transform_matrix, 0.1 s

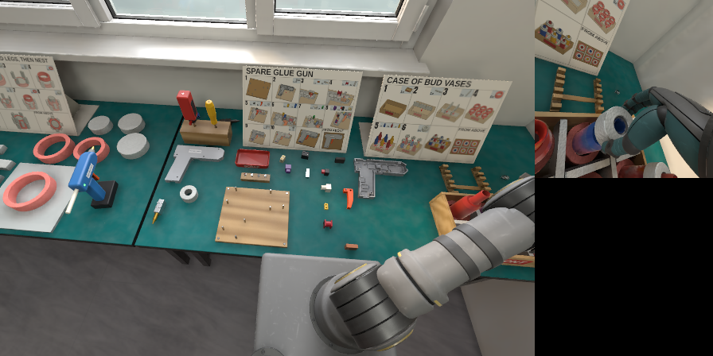R 389 -530 169, 2 1 -100, 73 -68 1, 52, tips 13 6 105, 18 70 106, 3 70 105. Base. Head 4 57. Camera 9 163 770, 54 4 -84, 7 -100 0
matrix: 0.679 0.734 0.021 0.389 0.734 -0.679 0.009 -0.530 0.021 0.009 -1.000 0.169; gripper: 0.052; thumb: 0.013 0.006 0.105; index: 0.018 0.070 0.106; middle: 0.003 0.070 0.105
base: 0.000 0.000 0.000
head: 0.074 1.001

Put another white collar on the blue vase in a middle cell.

matrix: 0.679 0.734 0.022 0.389 0.734 -0.680 0.008 -0.530 0.021 0.010 -1.000 0.149; gripper: 0.037; thumb: 0.014 0.013 0.105; index: 0.018 0.067 0.106; middle: 0.003 0.067 0.105
